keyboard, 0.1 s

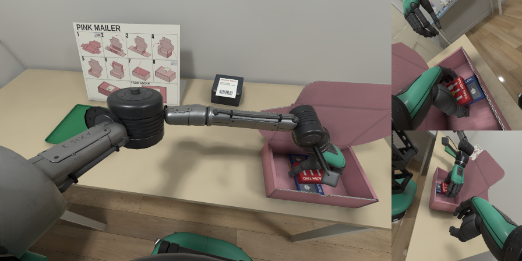R 522 361 139, -7 100 4, -83 -8 55, 27, tips 15 26 124, 21 68 125, 4 68 125, -12 69 121, -27 71 109. L 317 457 192, 0 100 -1, -100 0 4, 87, tips 15 5 124, 21 -98 125, 4 -98 125, -13 -98 122, -28 -98 105. Base. Head 12 45. Camera 1284, -2 79 61, 100 3 0

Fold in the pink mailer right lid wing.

R> x1 L> a1 r11 w1
